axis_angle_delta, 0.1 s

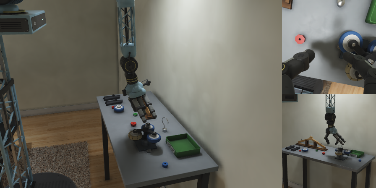R 653 -87 149, 19 3 -98, 31 -95 3, 59, tips 0 -42 176, 30 124 158, 0 40 178, -30 124 158. Camera 447 -1281 743, 17 91 -38, 98 -18 1

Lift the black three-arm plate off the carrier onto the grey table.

position: 0.5 -3.7 0.9; rotation: -0.01 -0.31 -0.95 25.3; gripper: 5.9; thumb: 0.0 0.0 0.0; index: 0.0 0.0 0.0; middle: 0.0 0.0 0.0; ring: 0.0 0.0 0.0
